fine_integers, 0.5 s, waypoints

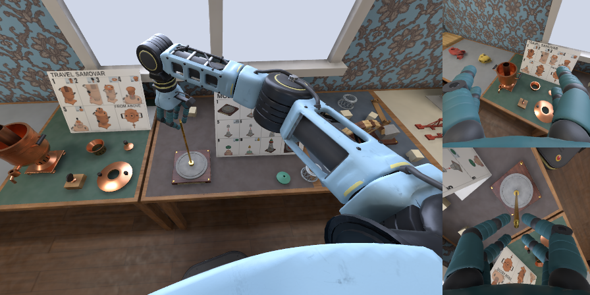R 567 -8 295, 0 0 -100, -66 75 0, 15, tips 18 -16 131, 19 16 131, -19 16 131, -19 -16 131. L 470 501 508, 91 16 -38, 17 -98 0, 112, tips 19 66 131, 19 -66 131, -19 -66 131, -19 66 131. Base. Head -18 54. Camera 123 -20 721, 56 -18 -81, -31 -95 0
56660,-848,29466,11044,-29400,41,1503,1825,-1561,13058,1857,1561,13055,-1857,1611,13108,-1857,-1585,13069,47034,50114,50847,-25201,-2222,-16968,11170,1856,6608,13106,1857,-6600,13108,-1857,-6601,13108,-1857,6609,13104,0,0,0,-3150,9426

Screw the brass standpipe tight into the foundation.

56207,-429,29395,15710,-27175,53,1519,1821,-1632,13066,1857,1572,13063,-1857,1534,13102,-1857,-1503,13076,47040,50116,50847,-25194,-2210,-16969,11170,1856,6612,13103,1857,-6616,13100,-1857,-6616,13100,-1857,6616,13100,0,5,0,-3151,9411
